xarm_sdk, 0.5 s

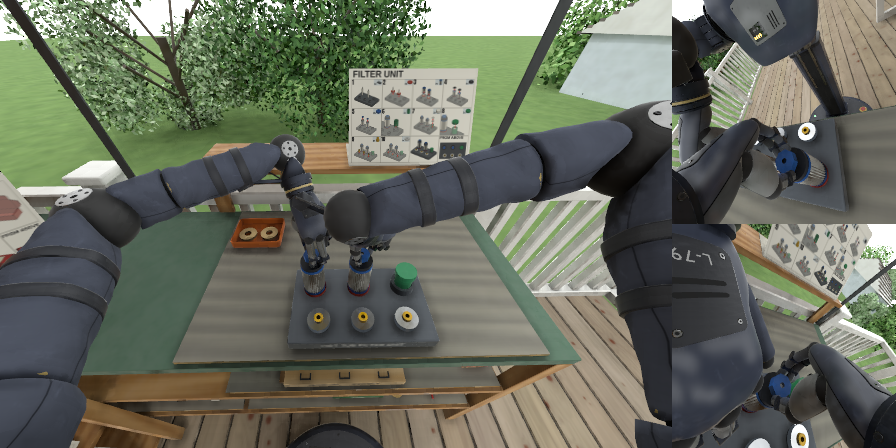R 468 -38 1021, 1 1 -100, 88 -48 1, 26, tips 14 26 124, 22 68 125, 5 66 125, -10 43 56, -22 42 51. L 463 79 1020, 0 -1 -100, 84 55 0, 26, tips 13 -28 124, 22 -69 125, 3 -67 125, -10 -43 56, -22 -42 51. Base. Head 3 42. Camera 134 5 1411, 74 4 -67, 5 -100 0
right.set_servo_cartesian([468.4, -38.1, 1020.9, 179.6, -0.8, 61.5])
right.set_gripper_position(228)
right.move_thumb(14.0, 26.3, 123.9)
right.move_index(22.1, 67.9, 125.3)
right.move_middle(5.0, 66.1, 125.0)
right.move_ring(-10.1, 43.0, 55.6)
right.move_little(-21.9, 41.6, 50.7)
left.set_servo_cartesian([462.5, 78.9, 1020.1, -179.7, 0.3, 123.3])
left.set_gripper_position(226)
left.move_thumb(12.8, -27.5, 123.7)
left.move_index(22.5, -68.9, 125.1)
left.move_middle(3.4, -67.3, 124.9)
left.move_ring(-10.1, -42.6, 55.8)
left.move_little(-22.1, -42.0, 50.6)
base.move(0.0, 0.0, 0.0)
head.move(2.9, 41.9)

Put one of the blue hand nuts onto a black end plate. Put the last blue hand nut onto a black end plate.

right.set_servo_cartesian([469.5, -37.9, 1020.8, 179.9, -0.3, 65.7])
right.set_gripper_position(247)
right.move_thumb(13.8, 23.9, 124.1)
right.move_index(22.3, 69.9, 125.4)
right.move_middle(5.0, 68.3, 125.1)
right.move_ring(-10.6, 42.6, 55.8)
right.move_little(-21.5, 41.6, 50.8)
left.set_servo_cartesian([461.2, 77.5, 1020.0, -179.8, -0.1, 127.8])
left.set_gripper_position(245)
left.move_thumb(12.7, -25.1, 123.4)
left.move_index(22.3, -70.9, 125.0)
left.move_middle(3.5, -69.4, 124.8)
left.move_ring(-10.6, -42.1, 56.2)
left.move_little(-21.4, -41.2, 51.0)
base.move(0.1, 0.0, 0.0)
